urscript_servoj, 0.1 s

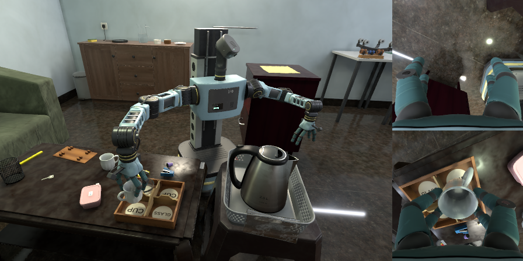R joints 101 58 -101 39 -85 93 -60, 517 -577 547, 0 0 -100, -75 -66 0, 51, tips 19 -33 131, 19 34 131, -19 34 131, -19 -32 131. L joints -28 71 32 117 76 -99 106, 354 445 463, 0 0 -100, 0 -100 0, 112, tips 19 66 131, 19 -66 131, -19 -66 131, -19 66 131. Torso joints 232. Base. Camera 1157 -583 1117, -82 33 -47, 36 93 2
servoj([1.7621, 1.0055, -1.7607, 0.6837, -1.4854, 1.6296, -1.0482]) # right
rq_move(138) # right
set_thumb([0.019, -0.033, 0.131]) # right
set_index([0.019, 0.034, 0.131]) # right
set_middle([-0.019, 0.034, 0.131]) # right
set_ring([-0.019, -0.032, 0.131]) # right
servoj([-0.4913, 1.2350, 0.5554, 2.0333, 1.3220, -1.7351, 1.8423]) # left
rq_move(0) # left
set_thumb([0.019, 0.066, 0.131]) # left
set_index([0.019, -0.066, 0.131]) # left
set_middle([-0.019, -0.066, 0.131]) # left
set_ring([-0.019, 0.066, 0.131]) # left
set_torso([0.232])
set_base([0.000, 0.000, 0.0000])

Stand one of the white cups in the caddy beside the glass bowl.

servoj([1.7535, 1.0074, -1.7606, 0.6860, -1.4828, 1.6222, -1.0489]) # right
rq_move(172) # right
set_thumb([0.019, -0.020, 0.128]) # right
set_index([0.019, 0.014, 0.127]) # right
set_middle([-0.019, 0.013, 0.126]) # right
set_ring([-0.019, -0.013, 0.127]) # right
set_base([0.000, 0.000, -0.0001])
